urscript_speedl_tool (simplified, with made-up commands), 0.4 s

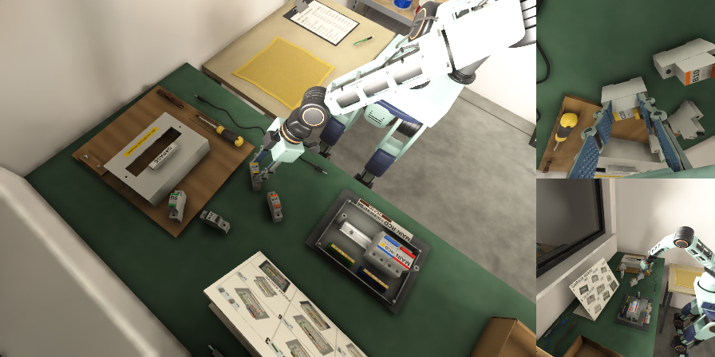R 11 681 348, -41 91 -7, 17 0 -98, 43. Base. Camera 755, 5 91 42, 100 -6 0

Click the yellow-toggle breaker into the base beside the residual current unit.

speedl(in_tool([-0.071, 0.000, -0.154, 0.00, 0.00, 0.00]), a=5)
rq_move(193)
set_base([0.000, 0.000, 0.000])
